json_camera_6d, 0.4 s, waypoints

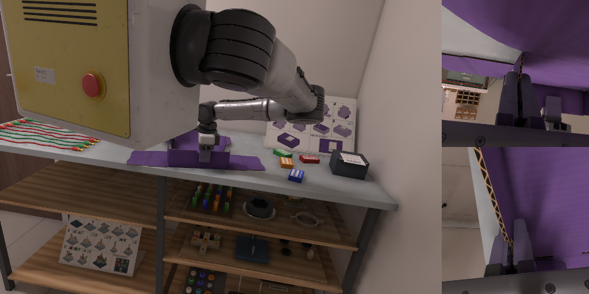R -60 41 951, -10 93 34, -11 -35 93, 3. L -208 -39 1109, 0 93 -36, 99 6 14, 2. Base. Camera 415, 10 -93 -34
{"right": {"position": [-0.060, 0.041, 0.951], "rotation": [-0.989, -0.051, -0.138, -0.112, -0.352, 0.929], "gripper": 0.003}, "left": {"position": [-0.208, -0.039, 1.109], "rotation": [-0.154, 0.353, 0.923, 0.988, 0.058, 0.142], "gripper": 0.002}, "base": [0.000, 0.000, 0.000]}

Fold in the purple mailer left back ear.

{"right": {"position": [-0.060, 0.042, 0.952], "rotation": [-0.990, -0.052, -0.134, -0.107, -0.354, 0.929], "gripper": 0.003}, "left": {"position": [-0.204, -0.044, 1.085], "rotation": [-0.141, 0.126, 0.982, 0.989, 0.059, 0.134], "gripper": 0.000}, "base": [0.000, 0.000, -0.001]}
